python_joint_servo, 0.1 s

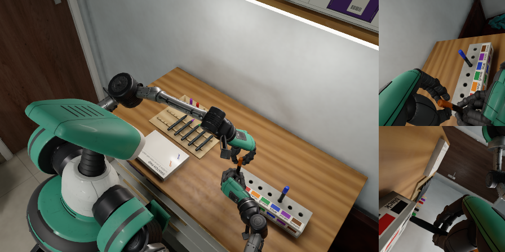R joints 140 109 -123 125 154 -45 -160, 496 -256 121, 89 40 -21, -41 91 0, 8, tips 15 34 124, 24 56 126, 6 57 125, -11 43 56, -22 42 50. L joints 136 -10 -88 70 89 -69 47, 499 -254 202, 1 0 -100, -79 62 -1, 11, tips 16 -33 125, 24 -59 126, 6 -60 125, -10 -43 56, -22 -42 51. Torso joints 104. Base. Camera -3 -497 970, 48 46 -75, 71 -71 2
right.servo_j([2.436, 1.904, -2.153, 2.182, 2.690, -0.780, -2.791])
right.gripper.move(0.008)
right.move_thumb(0.015, 0.034, 0.124)
right.move_index(0.024, 0.056, 0.126)
right.move_middle(0.006, 0.057, 0.125)
right.move_ring(-0.011, 0.043, 0.056)
right.move_little(-0.022, 0.042, 0.050)
left.servo_j([2.375, -0.175, -1.542, 1.226, 1.560, -1.208, 0.829])
left.gripper.move(0.011)
left.move_thumb(0.016, -0.033, 0.125)
left.move_index(0.024, -0.059, 0.126)
left.move_middle(0.006, -0.060, 0.125)
left.move_ring(-0.010, -0.043, 0.056)
left.move_little(-0.022, -0.042, 0.051)
torso.move(0.104)
base.move(0.000, 0.000, 0.000)

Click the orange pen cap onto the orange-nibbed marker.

right.servo_j([2.435, 1.905, -2.152, 2.183, 2.689, -0.780, -2.790])
right.gripper.move(0.000)
right.move_thumb(0.016, 0.050, 0.119)
right.move_index(0.022, 0.047, 0.123)
right.move_middle(0.006, 0.050, 0.122)
left.servo_j([2.395, -0.187, -1.512, 1.186, 1.577, -1.239, 0.800])
left.gripper.move(0.020)
left.move_thumb(0.016, -0.028, 0.125)
left.move_index(0.024, -0.066, 0.126)
left.move_middle(0.006, -0.066, 0.125)
left.move_ring(-0.011, -0.042, 0.056)
left.move_little(-0.022, -0.041, 0.052)
